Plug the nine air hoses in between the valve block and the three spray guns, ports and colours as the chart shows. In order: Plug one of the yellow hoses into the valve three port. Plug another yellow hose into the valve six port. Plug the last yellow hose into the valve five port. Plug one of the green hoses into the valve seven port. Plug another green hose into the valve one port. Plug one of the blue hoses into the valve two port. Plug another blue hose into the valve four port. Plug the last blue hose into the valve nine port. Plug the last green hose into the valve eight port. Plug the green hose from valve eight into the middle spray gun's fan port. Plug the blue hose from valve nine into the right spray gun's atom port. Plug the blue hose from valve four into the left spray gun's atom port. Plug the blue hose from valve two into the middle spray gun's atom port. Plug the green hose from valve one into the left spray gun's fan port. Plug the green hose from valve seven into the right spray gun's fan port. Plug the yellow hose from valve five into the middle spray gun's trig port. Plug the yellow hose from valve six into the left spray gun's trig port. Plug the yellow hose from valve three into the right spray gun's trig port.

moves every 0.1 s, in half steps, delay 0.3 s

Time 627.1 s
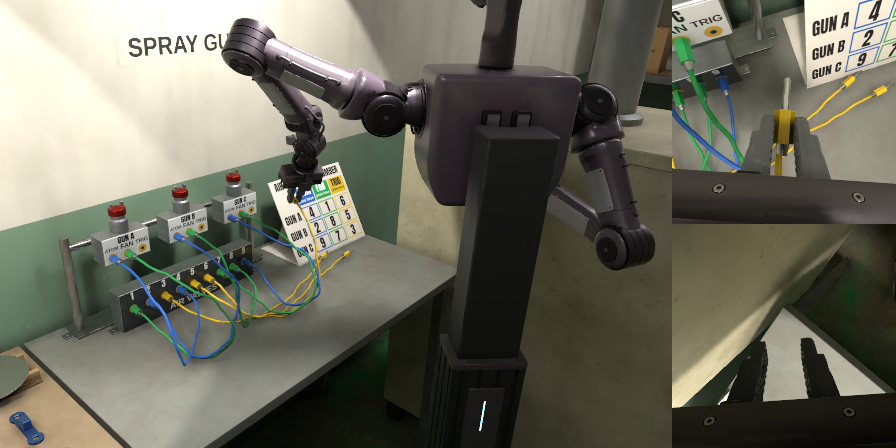C523 R621658625491589544495544410029e657621516 L472640618477586545589500546016e459526539

L413498433500478502500e522472488
L413500433498478500500e516478492
L413502435498478500500e510490494
L422514449500480502500e496508498
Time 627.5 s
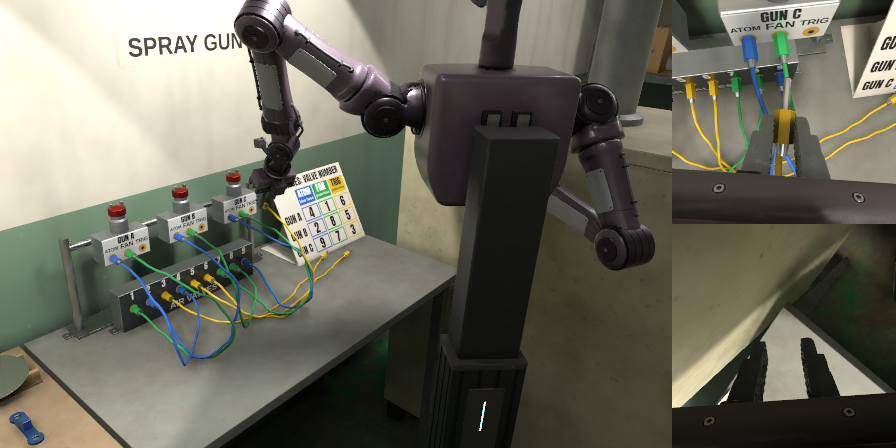C523 R621658625491589544495544410029e657621516 L452639603470586540579500561016e467515533

L432532467500484502500e478528506
L448548484500490500500
L466554502
L480548510
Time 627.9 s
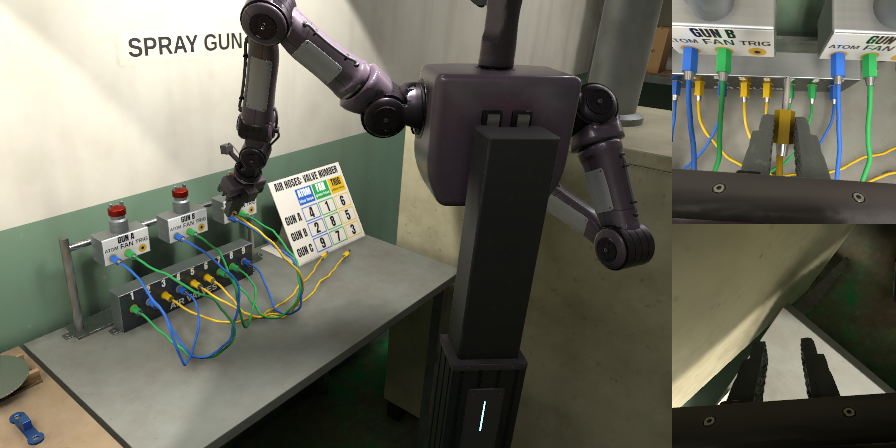C523 R621658625491589544495544410029e656621516 L435640591464586535570500572016e468513532

L488536510
L496520504
hold
hold
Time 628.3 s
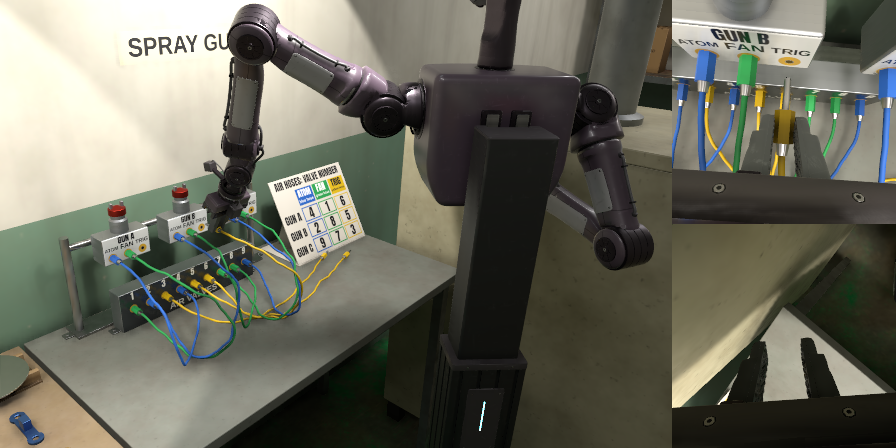C523 R620658625491589544495544410029e656621516 L424652590462587533565500576016e461523535

hold
L502498500
hold
hold
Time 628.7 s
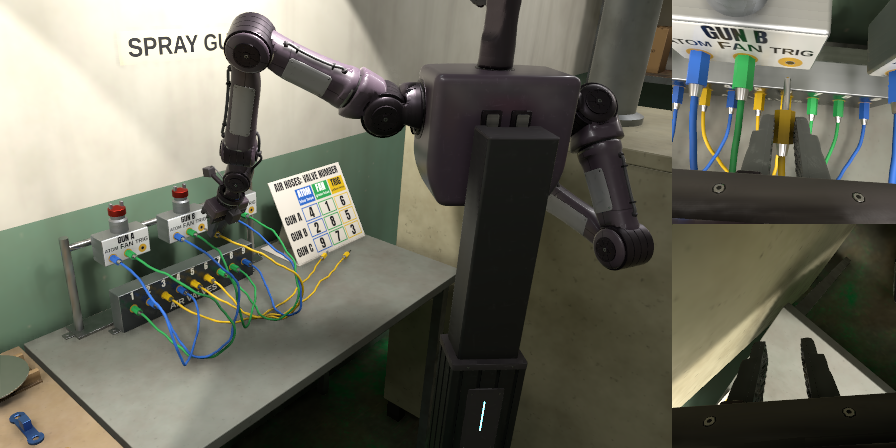C523 R621658625491589544495544410029e656621516 L423655591462586533565500576016e460526535

L498498502
L494498506
L494498506
L492498506
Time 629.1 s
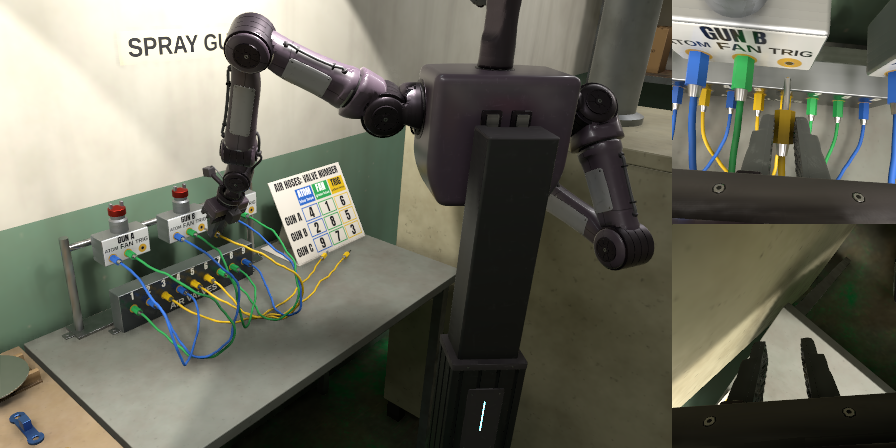C523 R621658625491589544495544410029e656621516 L423655591462586533565500576016e460526535

L492496508
L492496508
L490498508
L488498510500500500500
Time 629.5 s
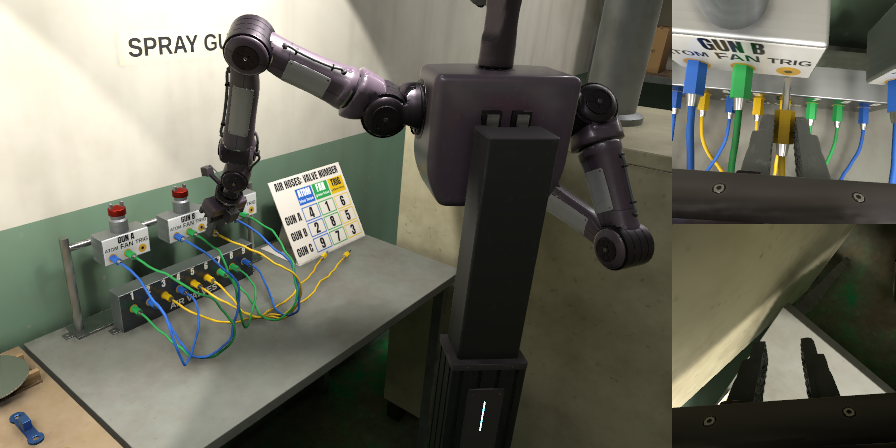C523 R621658625491589544495544410029e656621516 L421655592462586533565500576016e459527536

L486498512
L484498514
L480498518
L476498520
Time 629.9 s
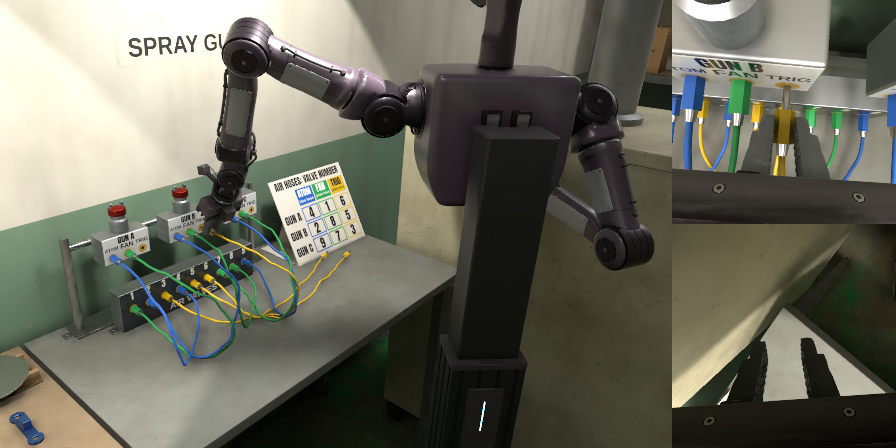C523 R621658625491589544495544410029e656621516 L419655594462587533565500576016e458529536

L474498522
L468498526
L464498528
L462498530
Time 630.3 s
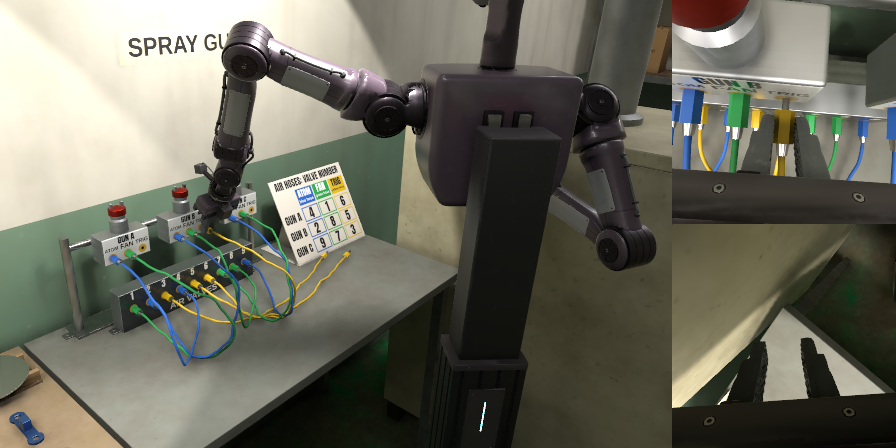C523 R621658624491589544495544410029e657621516 L417655596463587532565500576016e458531536

hold
L480496518504500504500
L484496514
L492496508
